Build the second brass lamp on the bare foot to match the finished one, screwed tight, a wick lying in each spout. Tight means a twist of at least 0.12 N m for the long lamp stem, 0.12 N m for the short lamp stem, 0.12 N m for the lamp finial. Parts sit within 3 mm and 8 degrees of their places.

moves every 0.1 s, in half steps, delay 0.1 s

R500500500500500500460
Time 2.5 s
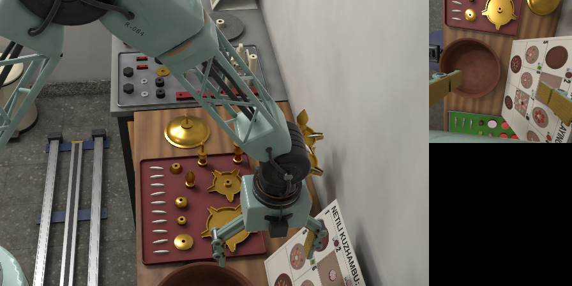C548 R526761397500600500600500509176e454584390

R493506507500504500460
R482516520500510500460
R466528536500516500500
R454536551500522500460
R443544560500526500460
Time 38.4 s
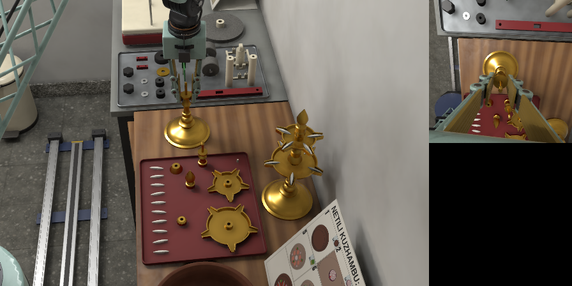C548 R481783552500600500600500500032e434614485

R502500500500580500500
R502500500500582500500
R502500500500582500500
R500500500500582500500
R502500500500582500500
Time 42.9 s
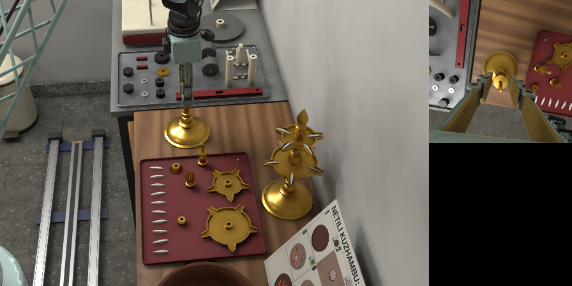C548 R481783552500600500515500401042e434614485

R500500500500418500500
R500500500500418500500
R500500500500418500500
R500500500500420500500
R500500500500420500500
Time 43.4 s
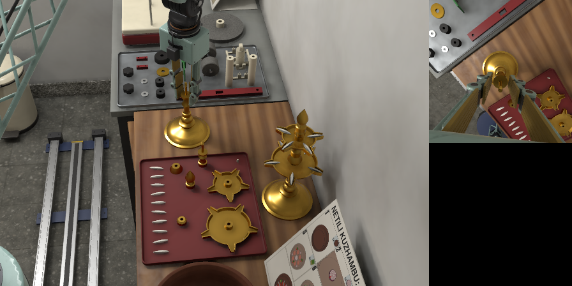C548 R481783552500600500584500445042e434614485

R500500500500418500500
R500500500500418500500
R500500500500418500500
R500500500500418500500
R500500500500418500500
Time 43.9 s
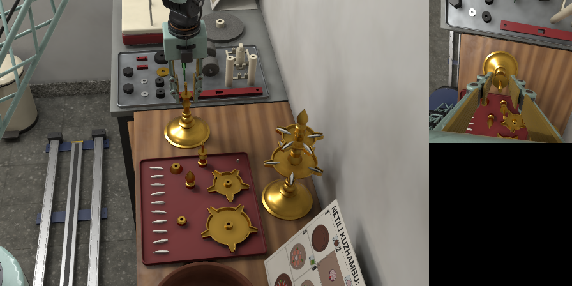C548 R481783552500600500598500519042e434614485

R500500500500420500500
R500500500500420500500
R500500500500418500500
R500500500500418500500
R500500500500418500500
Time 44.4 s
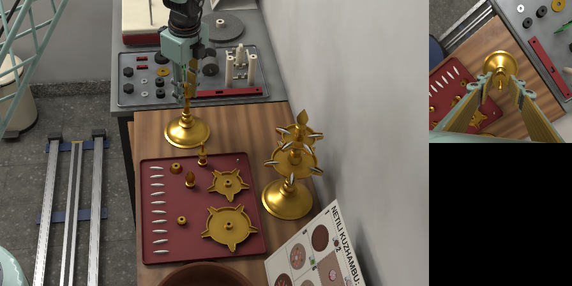C548 R481783552500600500558500582042e434614485

R500500500500420500500
R500502500500418500500
R500500500500418500500
R500500500500418500500
R500500500500420500500
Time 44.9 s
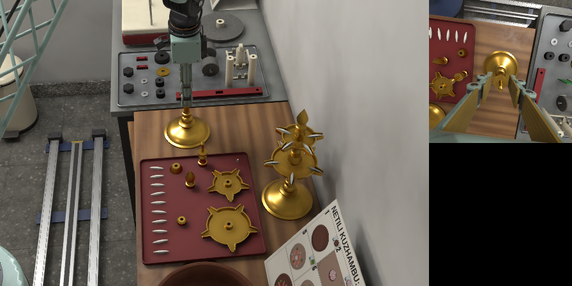C548 R481783552500600500484500599042e434614485

R500500500500420500500
R500498500500424500500
R500500500500452500500
hold
R500500500500498500500
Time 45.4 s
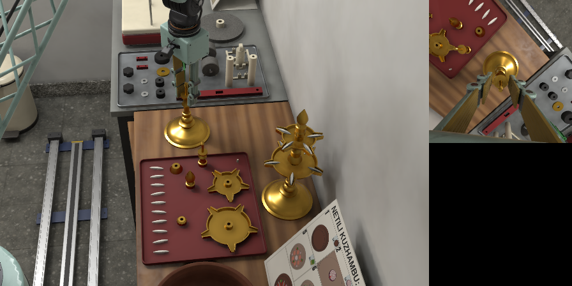C548 R481783552500600500432500574042e434614485

R500500500500500500460
R500500500500502500460
R500500500500502500460
R500500500500500500462
hold
hold
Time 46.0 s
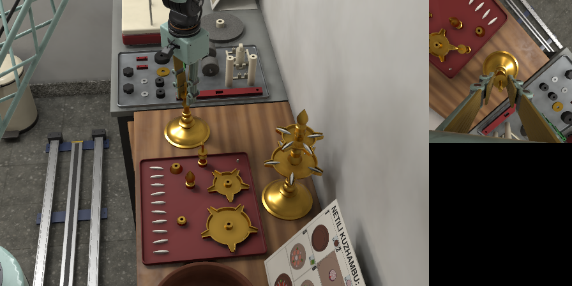C548 R481783552500600500432500573032e434614485

R500500500500506500500
R500500500500534500500
R500500500500564500500
R500500500500580500500
R500500500500582500500
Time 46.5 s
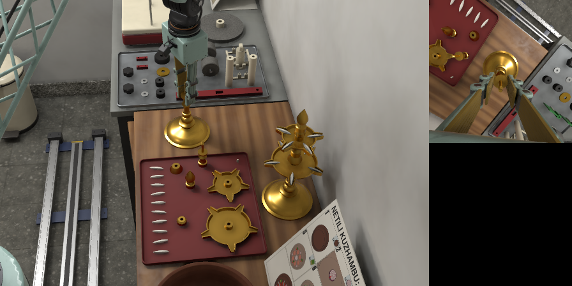C548 R481783552500600500452500588032e434614485

R500500500500582500500
R500500500500582500500
R500500500500582500500
R500500500500580500500
R500498500500580500500
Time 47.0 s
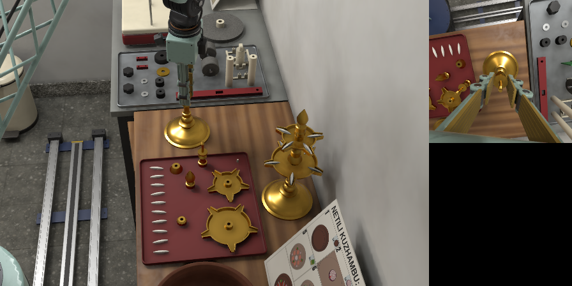C548 R481783552500600500527500596032e434614485

R500498500500582500500
R500498500500582500500
R500498500500582500500
R500498500500582500500
R500498500500582500500
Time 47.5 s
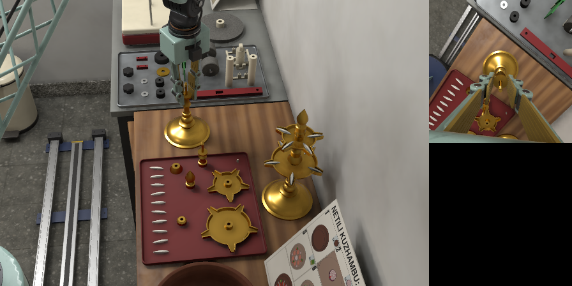C548 R481784552500600500582500557032e434614485

R500498500500582500500
R500498502500582500500
R500498502500580500500
R500498500500582500500
R502498500500582500500
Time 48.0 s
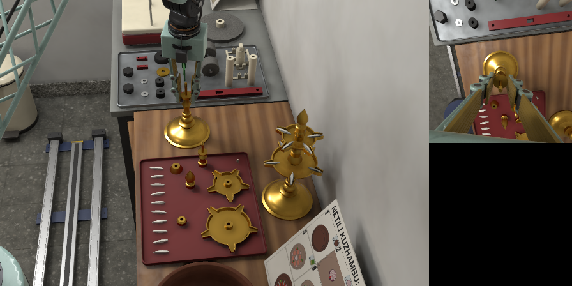C548 R481784552500600500597500477032e434614485

R502498500500582500500
R502498500500580500500
R502498502500582500500
R502498500500582500500
R502498500500582500500
